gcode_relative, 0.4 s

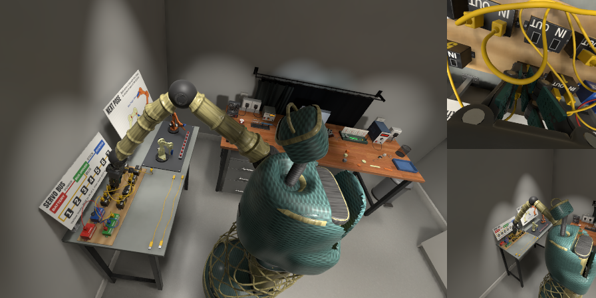R 868 -217 69, 25 -2 -97, 8 100 0, 11. Base. Camera 400 503 1140, -10 -71 -70, -99 -1 15

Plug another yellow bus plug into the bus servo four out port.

G91 G1 X0.4 Y0.5 Z-10.6 A0.0 B0.0 C0.0 S0.1
